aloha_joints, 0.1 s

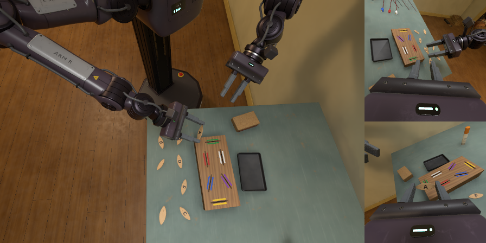R joints 12 109 -37 128 -1 5 96, 499 -277 133, 70 49 -51, 51 -85 -13, 52. L joints 105 27 -100 103 -29 9 -62, 494 -149 214, 16 -79 -59, -88 -38 27, 26. Torso joints 636. Camera 599 -457 698, -27 27 -92, 68 73 2
[1.833, 0.469, -1.742, 1.800, -0.505, 0.165, -1.082, 0.24, 0.203, 1.901, -0.640, 2.226, -0.011, 0.088, 1.679, 0.47, 0.636]

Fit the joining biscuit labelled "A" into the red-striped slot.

[1.788, 0.463, -1.715, 1.823, -0.497, 0.039, -0.952, 0.24, 0.198, 1.865, -0.677, 2.264, 0.090, 0.116, 1.529, 0.42, 0.636]
